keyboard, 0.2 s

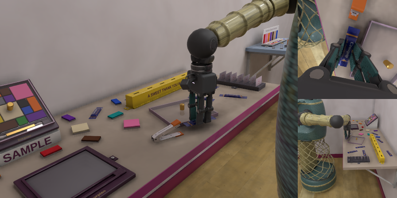R 147 347 747, -1 100 0, -41 -1 91, 26. Base. Camera 388, -2 35 94, 100 5 0

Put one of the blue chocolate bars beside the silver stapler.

> f1 s1 x2
